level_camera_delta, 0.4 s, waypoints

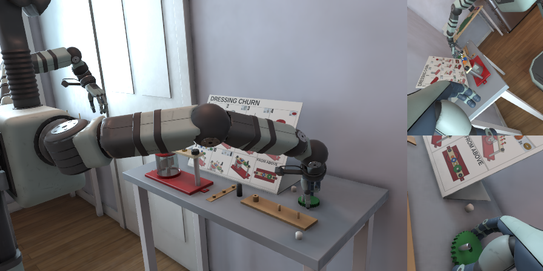R 271 456 849, 0 100 0, 33 0 94, 54, tips 13 8 105, 20 75 106, 5 74 105, -8 34 54. L -461 240 1335, 1 100 0, -81 1 59, 46, tips 13 -10 104, 20 -68 105, 5 -69 105, -8 -34 56. Base. Camera 469, -2 27 96, 100 7 0

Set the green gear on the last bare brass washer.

R500501499500500500481t501518498i499489500m500488499r500500496 L500500500t500501500i500500500r500500499
